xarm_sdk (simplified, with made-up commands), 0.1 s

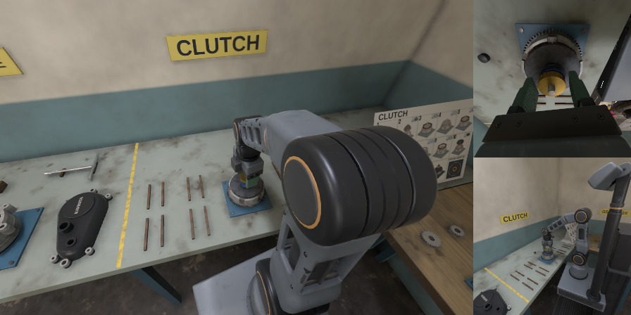R 373 -56 110, 1 -1 -100, -100 -3 -1, 55. Base. Head -23 46. Camera 14 135 611, 64 -28 -72, -39 -92 0
arm.set_servo_cartesian([373.3, -55.7, 109.5, -179.7, -0.6, -88.0])
arm.set_gripper_position(498)
base.move(0.0, 0.0, 0.0)
head.move(-23.2, 45.8)

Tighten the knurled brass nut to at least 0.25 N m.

arm.set_servo_cartesian([373.2, -55.7, 109.5, -179.7, -0.6, -60.0])
base.move(-0.1, 0.0, 0.0)
